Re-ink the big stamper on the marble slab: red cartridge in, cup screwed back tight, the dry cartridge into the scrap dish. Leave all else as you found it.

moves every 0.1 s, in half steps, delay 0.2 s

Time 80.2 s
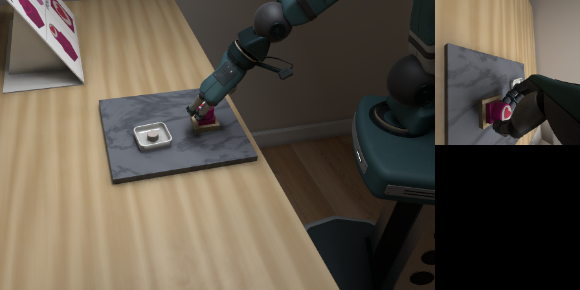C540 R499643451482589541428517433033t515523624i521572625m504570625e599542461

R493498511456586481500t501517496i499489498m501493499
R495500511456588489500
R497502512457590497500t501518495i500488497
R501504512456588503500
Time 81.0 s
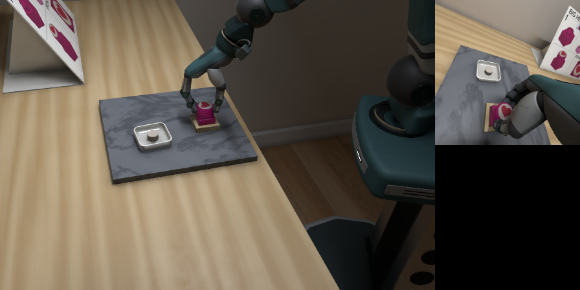C540 R498643453505595471409516537031t515524624i522570625m504569625e599542462

R508506503470540520500t500512497m501496499
R506506501483520512500t500511498
R502504500494506505500t500513497m501495499
Rt501515496i500492498m500494499
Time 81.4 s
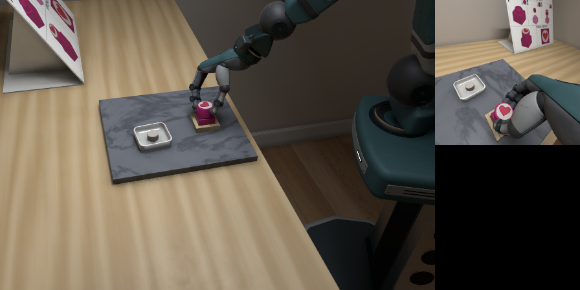C540 R499643453475583450427517566032t516523624i521570625m504570624e604542462

Rt501517496i500491498
Rt500513497i500493498m500496499
Rt500504500i499498500m500498500
R500502496502496500500t500499500i499501500m500501500
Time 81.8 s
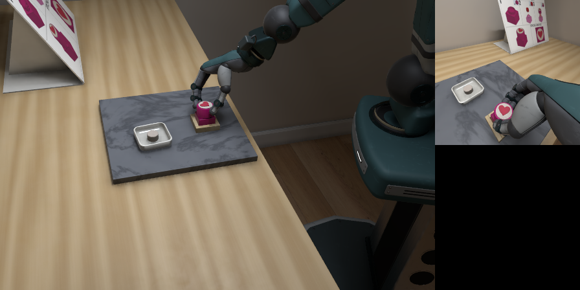C540 R499644453474583450427517566031t516523624i522569625m504569624e604542462

R499502494511486493500t500497500i499504500m500503500
R497500494521472486500t500496500i500505500m500505500
R493498493534450478500
R491496491545430475500t500497500
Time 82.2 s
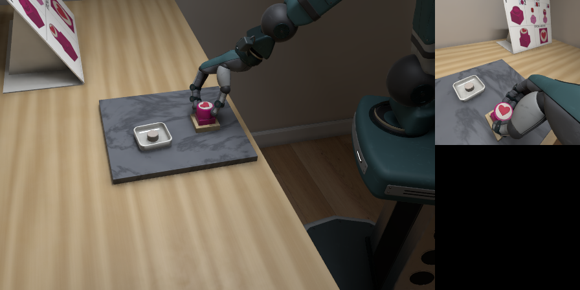C540 R499644453483587454422516560038t516520624i521573625m504572624e603542462

R491496489548418478500i500501500m500502501
R494496487547414487500t499499500i500501500
R498498486544412495500i500501500
R503500488542410501500
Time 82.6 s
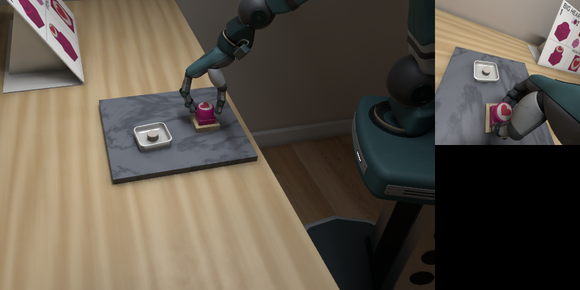C540 R498644452514598487402516515043t516517624i521575625m504576625e596543462

R505500487543410507500
R507500489544412513500
R509500491543416523500
R511502493542422529500
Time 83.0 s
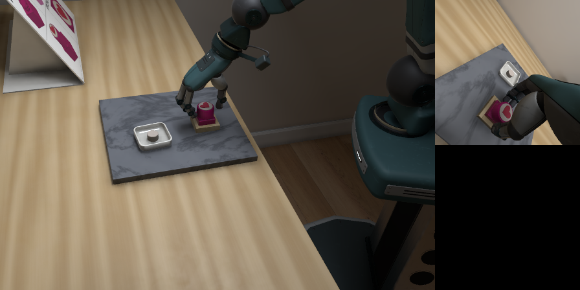C540 R499644452505596527411517457044t515517624i521576625m504576625e596543461

R511504493535440528500
R507504495525460521500
R504502498514480513500
hold
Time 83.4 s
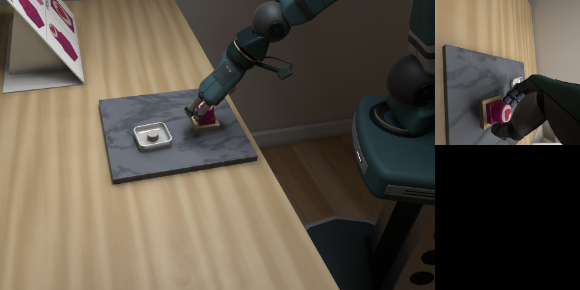C540 R499644451471584545435517426044t515517624i521576625m504576625e602542461

hold
Rt500506500i500495500m500495500
hold
Ri500499500m500495500
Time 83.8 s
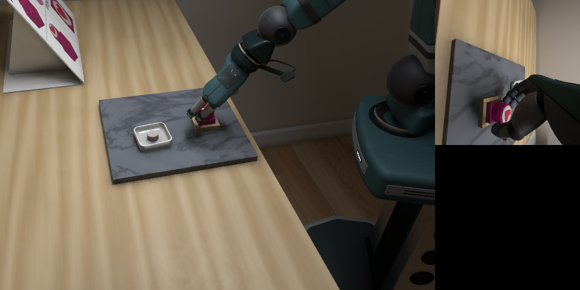C540 R499644451468583546437517424042t515518624i521575625m504575625e603542461

R500500500498502498500t500501500i500499500m501500500
R498498502491514491500t501507499i500494499m500499500
R494496503484528482500t501516496i500488497m500496498
R490496503471548475500t502525493i500482496m500493498
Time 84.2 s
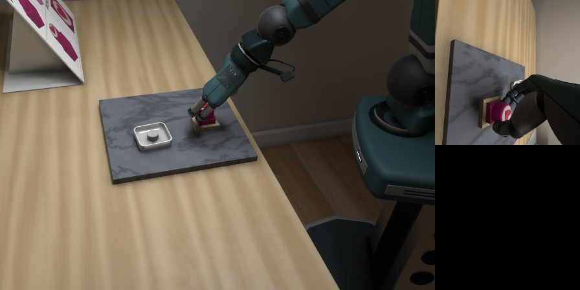C540 R499644451472585545434517427036t515522624i521574626m504571625e602542461

R491498505460570470500t502522493
R491498507457582475500t502517496i499488498
R493500509456586481500t502515497
R495500511456588489500t502517496i499488497
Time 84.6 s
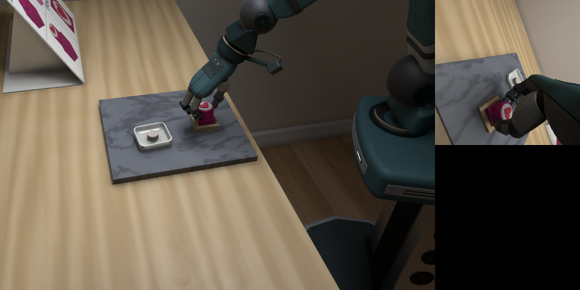C540 R499643451506597525410516459031t515525624i522572625m504570624e596543461

R497502512457590495500
R501502512456590503500
R503502512455588509500t502516496i499490498
R507504509452584518500
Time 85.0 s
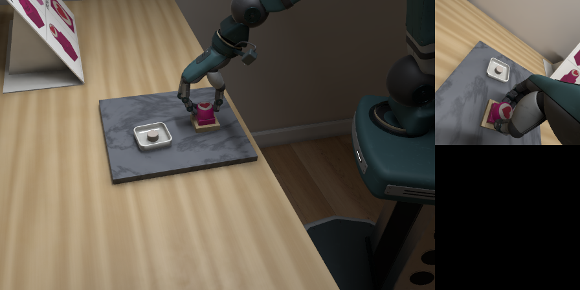C540 R498643452514598485403516517031t515524624i521571625m504570624e596543462

R509506509452578524500t502515497i499491498m501496500
R511506507459560525500t502514497
R506506503470540522500t502513497i500492498
R504504502483520512500
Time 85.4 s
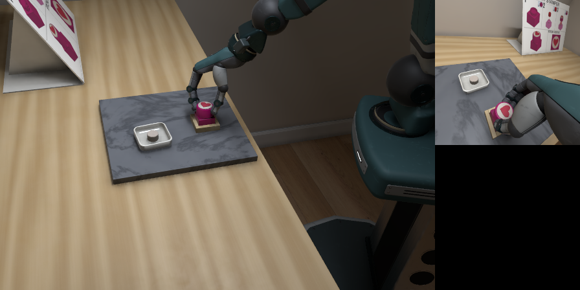C540 R499644453483587454422516560031t515524624i521571625m504571625e603542462

Rt501512497
Ri499493498
hold
Rt501510498i499495499m500497500
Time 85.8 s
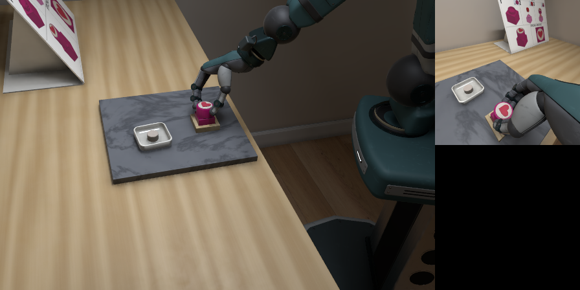C540 R499644453474583450427517566032t516524624i521571625m504570625e604542462

Rt500503500i500498500m500499500
R500502496502496500500t500499500i500501500m500501500
R498500496511486493500t500497500i500503500m500503500
R495498494521472486500t500495500i500505500m500505500
R493496493534452480500t499495500i500505500m500506501
R491496491546430479500i500503500m500503501
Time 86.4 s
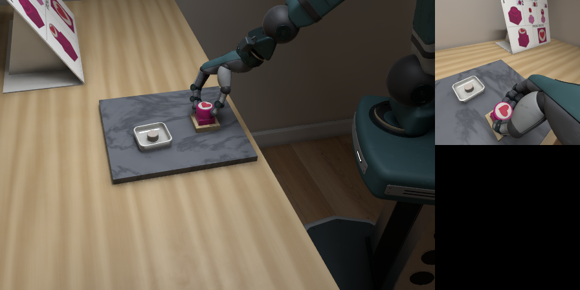C540 R499644453480586453423516562037t516521625i521573625m504572625e603542462

R493496489550418482500i500501500
R494498487549414488500
R498498486546412497500
R502498486545412503500
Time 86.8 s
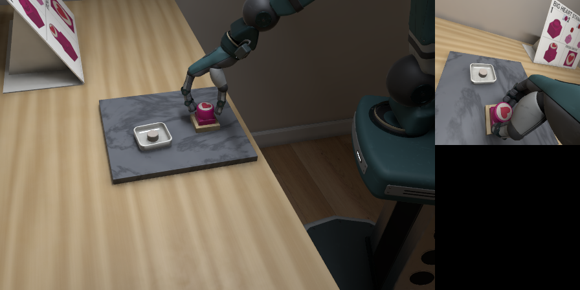C540 R498644452510598482403514521045t515517625i521577625m504576626e597543462

R507500487546412511500
R507500489546414519500t500501500
R509502491547418527500
R511502493546426533500
